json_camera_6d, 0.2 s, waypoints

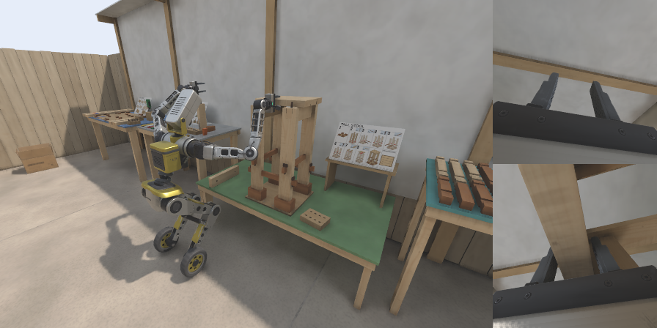R 207 -411 1350, 62 -32 72, 2 92 39, 52. L -377 -682 1821, 74 -32 59, -6 -91 -41, 52. Base. Camera 870, -1 -92 -38
{"right": {"position": [0.207, -0.411, 1.350], "rotation": [0.781, 0.229, -0.581, 0.019, 0.921, 0.389], "gripper": 0.052}, "left": {"position": [-0.377, -0.682, 1.821], "rotation": [-0.669, -0.265, 0.695, -0.064, -0.910, -0.409], "gripper": 0.052}, "base": [0.000, 0.000, 0.000]}

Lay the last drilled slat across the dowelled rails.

{"right": {"position": [0.194, -0.403, 1.333], "rotation": [0.781, 0.230, -0.581, 0.018, 0.921, 0.389], "gripper": 0.052}, "left": {"position": [-0.377, -0.682, 1.821], "rotation": [-0.669, -0.265, 0.695, -0.064, -0.910, -0.409], "gripper": 0.052}, "base": [0.000, 0.000, 0.000]}
